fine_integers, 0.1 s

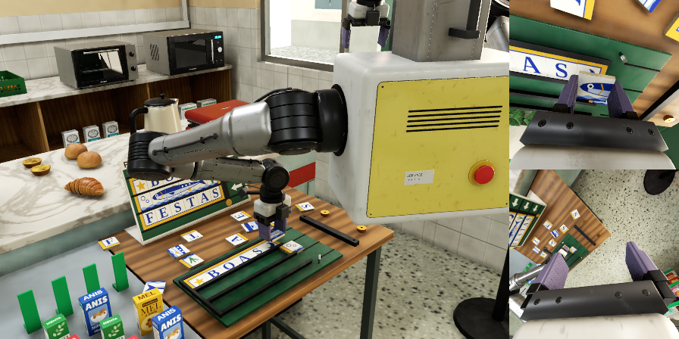R 507 -59 544, 20 0 -98, 0 -100 0, 94. L 333 228 60, 0 1 -100, 59 -80 -1, 49. Base. Camera -724 388 697, 92 -10 -39, -12 -99 -2
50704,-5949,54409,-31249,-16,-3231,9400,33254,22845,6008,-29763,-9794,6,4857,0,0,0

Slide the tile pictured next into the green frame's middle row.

50710,-5971,54398,-31245,-18,-3240,9400,33938,16475,5528,-29882,-9517,18,3958,1,-14,2
